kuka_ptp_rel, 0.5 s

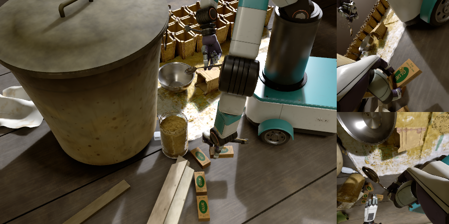R joints 64 42 -104 106 65 -28 158, 317 21 244, -5 97 -25, -32 -26 -91, 0, tips 15 41 121, 24 54 121, 6 55 122, -8 29 64, -17 31 56. L joints 35 61 -93 77 43 15 -30, 237 341 86, 10 15 -98, -25 96 12, 36, tips 15 -19 122, 24 -71 123, 6 -71 122, -8 -28 65, -16 -31 57. Torso joints 6. Camera 185 1193 1204, 18 -67 -72, -98 -21 -4

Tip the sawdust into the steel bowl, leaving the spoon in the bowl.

R: PTP_REL {A1 -0.02, A2 -0.08, A3 -0.03, A4 0.02, A5 -0.12, A6 -0.06, A7 0.07}
L: PTP_REL {A1 -9.25, A2 -0.30, A3 14.03, A4 0.15, A5 -23.29, A6 -2.49, A7 18.06}
L: GRIP(22.0)
